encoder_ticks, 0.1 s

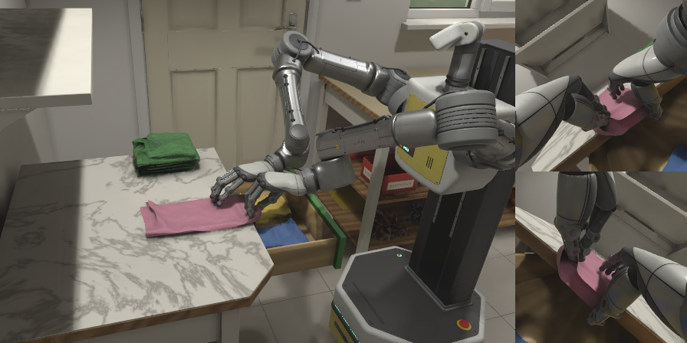R joints 107 34 -106 101 -159 60 -65, 728 33 790, 56 13 -82, 79 20 58, 91, tips 10 -3 134, 25 104 136, 7 105 135, -12 105 131. L joints 112 55 -112 115 -160 52 -65, 700 105 826, 53 -13 -84, -82 19 -54, 0, tips 17 -43 135, 25 -52 135, 8 -53 136, -11 -51 131. Torso joints 477. Base. Camera 1023 995 1457, -31 -82 -49, -94 32 5
3263,2435,843,3195,243,2732,1307,91,10,-3,134,25,104,136,7,105,135,-12,105,131,3317,2671,773,3361,224,2641,1306,0,17,-43,135,25,-52,135,8,-53,136,-11,-51,131,477,0,0,2048

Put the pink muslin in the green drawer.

3270,2422,817,3220,194,2765,1365,85,10,0,134,25,100,135,7,100,135,-12,101,131,3316,2671,773,3362,222,2642,1307,0,19,-62,127,22,-41,131,6,-46,132,-11,-51,132,478,0,0,2048
